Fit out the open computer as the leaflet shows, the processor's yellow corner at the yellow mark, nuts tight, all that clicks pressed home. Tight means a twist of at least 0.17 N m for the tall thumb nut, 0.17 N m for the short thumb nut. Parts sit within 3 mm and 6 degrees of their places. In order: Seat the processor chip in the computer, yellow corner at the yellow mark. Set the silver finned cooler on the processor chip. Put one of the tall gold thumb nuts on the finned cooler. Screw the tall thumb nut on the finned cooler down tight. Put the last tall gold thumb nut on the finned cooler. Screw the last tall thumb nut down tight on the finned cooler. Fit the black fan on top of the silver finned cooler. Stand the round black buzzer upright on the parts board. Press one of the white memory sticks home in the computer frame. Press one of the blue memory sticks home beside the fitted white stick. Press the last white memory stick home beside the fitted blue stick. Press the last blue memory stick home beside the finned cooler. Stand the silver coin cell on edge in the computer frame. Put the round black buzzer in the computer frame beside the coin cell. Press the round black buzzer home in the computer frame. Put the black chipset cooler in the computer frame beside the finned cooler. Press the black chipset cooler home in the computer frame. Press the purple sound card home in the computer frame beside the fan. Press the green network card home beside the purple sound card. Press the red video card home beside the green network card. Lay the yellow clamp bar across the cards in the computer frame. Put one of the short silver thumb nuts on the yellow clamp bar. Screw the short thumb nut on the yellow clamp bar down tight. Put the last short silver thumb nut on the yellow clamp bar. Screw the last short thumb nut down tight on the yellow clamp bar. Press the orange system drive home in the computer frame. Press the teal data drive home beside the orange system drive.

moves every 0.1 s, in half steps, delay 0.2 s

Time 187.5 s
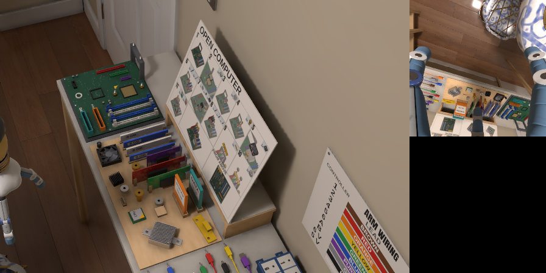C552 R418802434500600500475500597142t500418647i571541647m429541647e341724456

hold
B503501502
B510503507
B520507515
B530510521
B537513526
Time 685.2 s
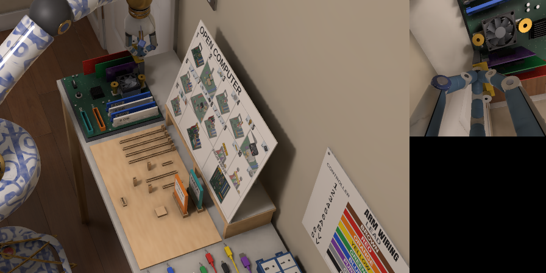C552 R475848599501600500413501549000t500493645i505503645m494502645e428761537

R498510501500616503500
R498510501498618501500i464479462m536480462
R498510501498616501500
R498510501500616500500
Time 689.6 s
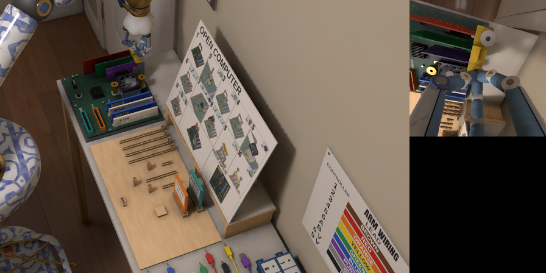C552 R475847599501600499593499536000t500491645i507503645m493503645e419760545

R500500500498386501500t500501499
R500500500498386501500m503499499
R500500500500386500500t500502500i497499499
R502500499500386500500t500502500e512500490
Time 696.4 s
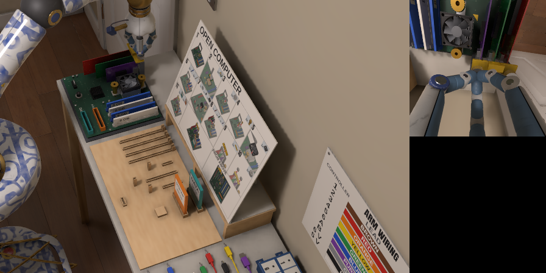C552 R475847599500600499474501597000t500490645i507503646m493502645e425760539

R500500500500390500500i496499499
R499500498500410500500
R500502500500434500500i496499498
R500508500502464499500
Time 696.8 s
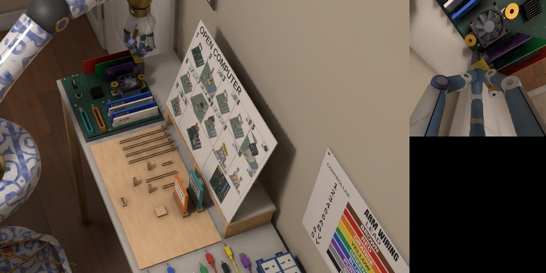C552 R475847599500600499412501548000t500491646i506503646m493503646e429761536

R500516500502492499500m504498498
R500514500500522500500
R500512500498550501500t500508496i489495494m511494494
R500512500498580501500t500521488i475486480m525486480e483500517
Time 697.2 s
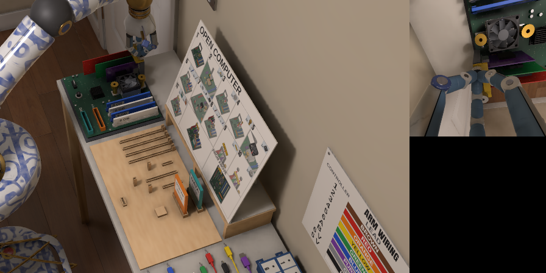C552 R475849599501600500404501529000t500491646i506503646m493503646e429761536

R499512498500602500500t500531477i464480463m536480463
R500512500500614500500t500531476i463479461m537479461
R500512500500616503500
R500512500500616503500t500530477
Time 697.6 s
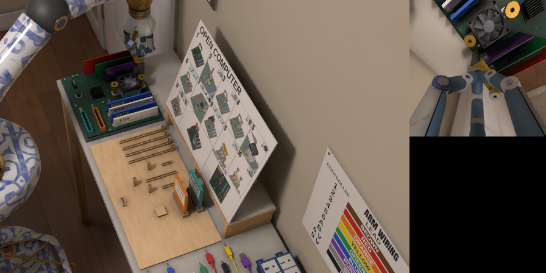C552 R475849599501600500438501579000t500494645i505502645m495502645e426760539

R499512498500618500500
R497512500500618500500
R498512501498616501500
R498512501500616503500
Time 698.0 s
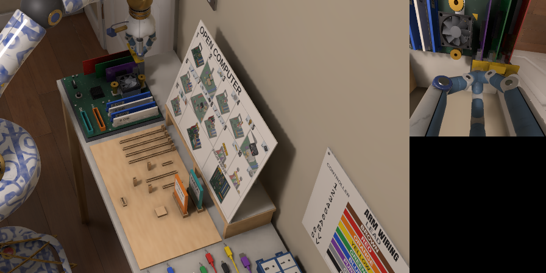C552 R475849599501600500518500598000t500494644i505503645m495502645e422760542

R498512501500618500500
R498512501500616500500
R498512501500616500500
R498512501501618502500
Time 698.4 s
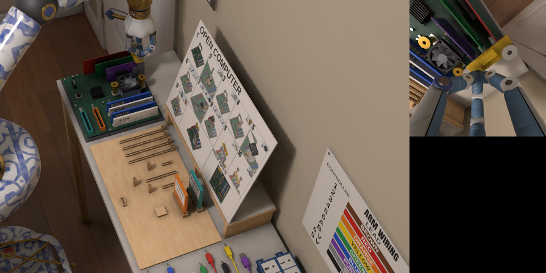C552 R475849599501600499585499552000t500494644i505503645m495502645e419761546

R498512501501616502500
R498512501500616500500e478514524
R498512501498618501500e477516525
R498514501500616500500
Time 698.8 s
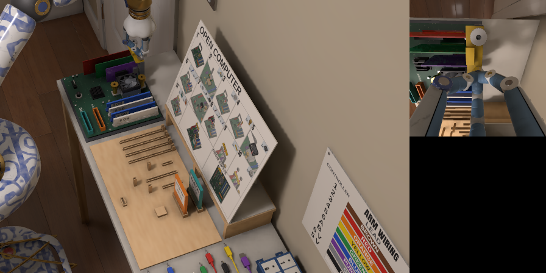C552 R475849599501600500596499472000t500494644i505502645m495502645e415762549

R500514500500616500500m536479462
R500514500500616500500
R500514500500618500500
R500514500500618500500
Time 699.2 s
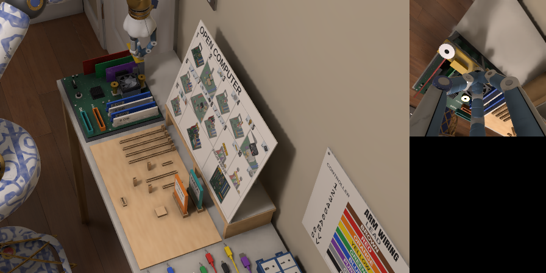C552 R475849599501600500543499410000t500494644i505502645m495502645e411764553

R501514502498614501500
R501514502498594501500
R500514500500568500500
R500514500500538500500
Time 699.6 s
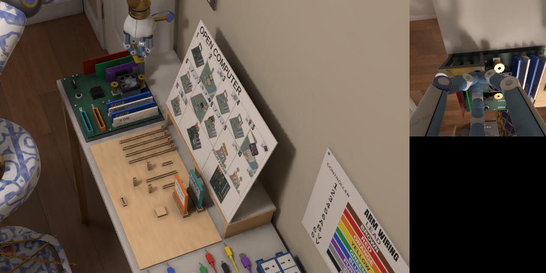C552 R475849599501600499464500407000t500494644i505502645m495503645e409767556

hold
hold
R500502500t500529478i464480463m536480463
R500490500500498500500t500520486i473485476m527485476
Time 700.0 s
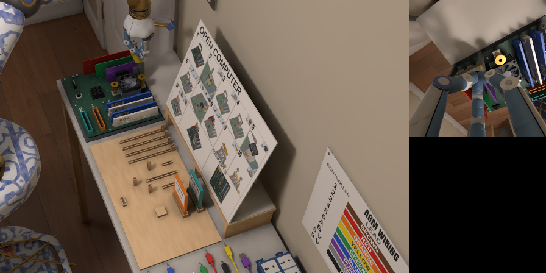C552 R475849599501600500444500417000t500494644i505502645m495502645e408767556

R498488501500484500500t500501497i494497494m506497494
R498490501500466500500t500486502i512507501m489507501
R500498500500442500500t500485502i514508502m487508502
R500500500500424500500
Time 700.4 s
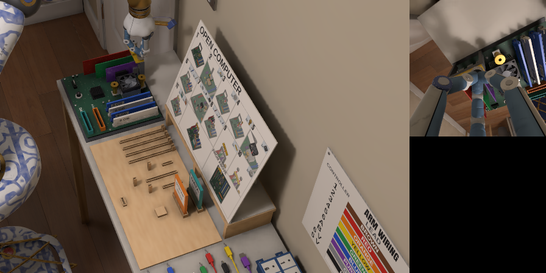C552 R474847599501600499451500413000t500492644i506503645m494502645e408766555

R500498500500418500500
R500498500500420500500
R500500500500434500500i501501500e505498496
R500502500500452500500
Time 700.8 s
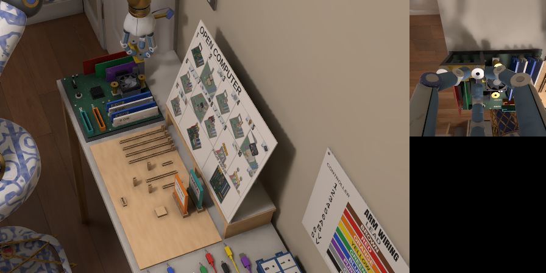C552 R475847599501600499503499400026t500478647i518510647m482510647e410764553

R500510500500472500500
R499518498
R499520498
R500514500t500503500i497499500m503499500
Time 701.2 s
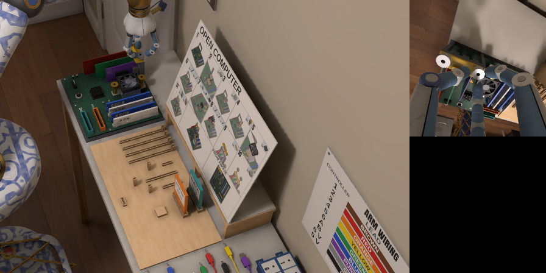C552 R474849599501600499533499406027t500478647i519511647m482510647e411764553

Rt500505500i495497500m505497500
Rt500505500
Rt500505500i495497500m505497500
R500500500t500506498i492495496m508495496
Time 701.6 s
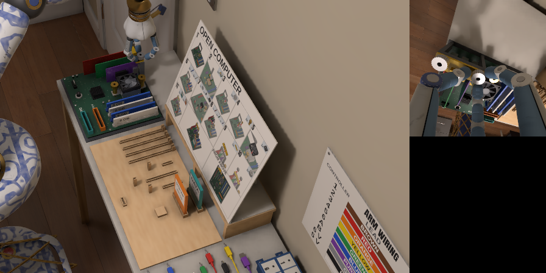C552 R474851599501600499533499406021t500481647i516510647m484509647e411765553

Rt500518490i476486484m524486484
Rt500528481i465480470m535480469
Rt500526483i468481473m533481472
Ri468482474
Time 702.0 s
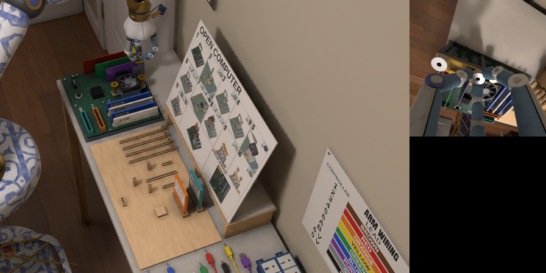C552 R474851599501600499533499406016t500485646i514508646m487508646e411765553

Rt500527482i465480470m534480470
Rt500528481i464480468m536479468
Rm536479467
hold
hold
R502496499i463479467
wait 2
R502496499500518500500
R502496499500534500500
R502496499500542500500
R502496499500540500500
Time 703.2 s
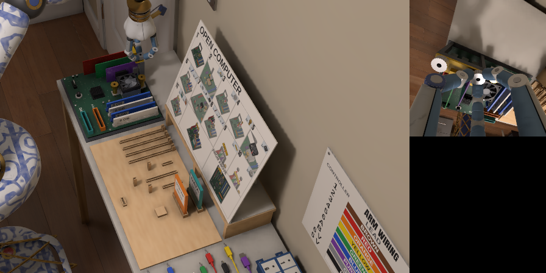C552 R475851599500600499525499403015t500485645i514507646m487508646e411766554

R502496499500524500500
hold
R502496499500502500500i462482467m535477466
hold
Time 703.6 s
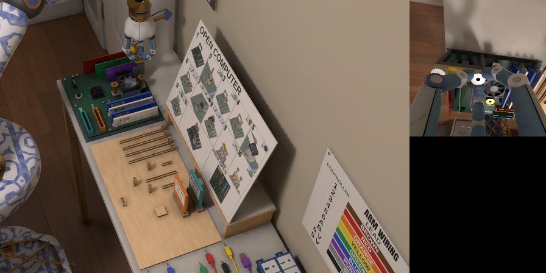C552 R474851599500600499504499400015t500485645i515506646m488509646e410766554

R502496499500502500500
R502496499502508499500
R502496499502516499500
R502496499500520500500
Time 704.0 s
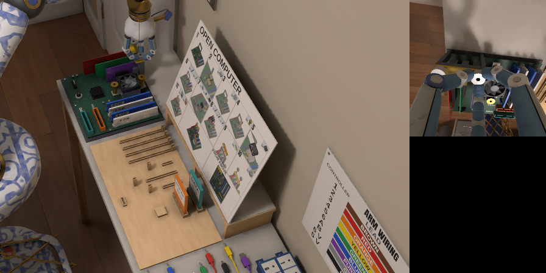C552 R474851599500600499502499400015t500485645i515507646m488509646e410766554

R502496499500520500500t500529480i461483466m535476466
R502496499500514500500
hold
hold
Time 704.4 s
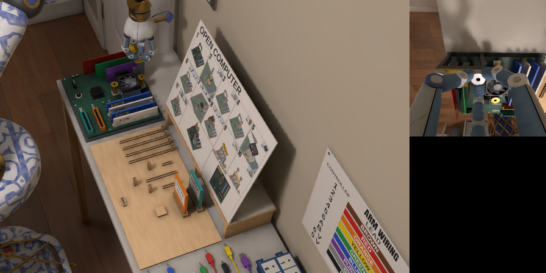C552 R474851599501600499489499401015t500485645i515507646m488509646e410767555

R502496499500512500500
R502496499500524500500
R502496499500530500500
R502496499500530500500
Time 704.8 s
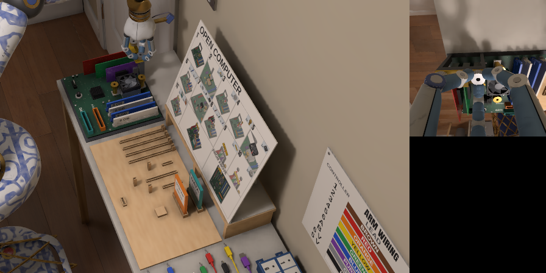C552 R474851599500600499482499402015t500485645i514508646m488509646e409767555

R502496499500520500500
Ri461483466m534474466
hold
hold
